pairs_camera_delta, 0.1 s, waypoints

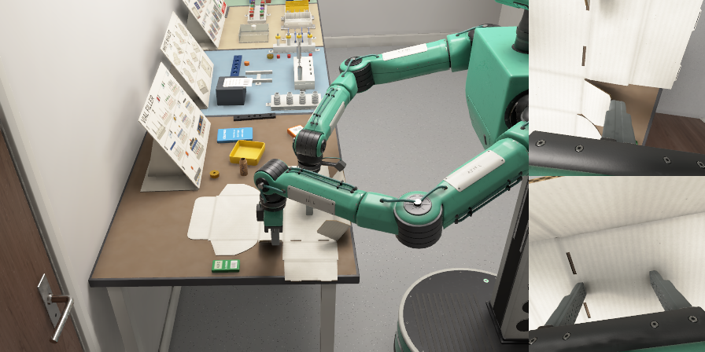R 136 77 1714, 3 81 58, -3 58 -81, 90. L 30 172 1508, 5 82 57, -5 58 -82, 0. Base. Camera 1075, -5 -81 -58

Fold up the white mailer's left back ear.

R: position x=+6 y=+11 z=+9 rotation rx=+0.0 ry=-0.6 rz=-0.7 grip=+1 | L: position x=+3 y=-35 z=+49 rotation rx=+0.3 ry=-0.4 rz=+0.5 grip=+1 | base forward=+0 left=+0 turn_left=+0.0
